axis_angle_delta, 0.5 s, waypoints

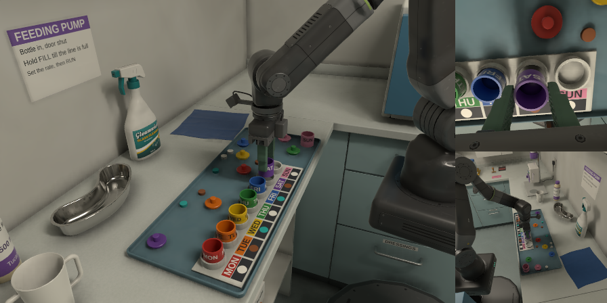R 406 212 947, 0 0 -100, 15 -99 0, 37. Camera 72 831 1371, 51 -71 -49, -83 -56 -5

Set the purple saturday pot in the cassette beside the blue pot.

position: 0.1 -0.2 -0.1; rotation: 0.95 0.30 -0.02 0.1; gripper: 3.5
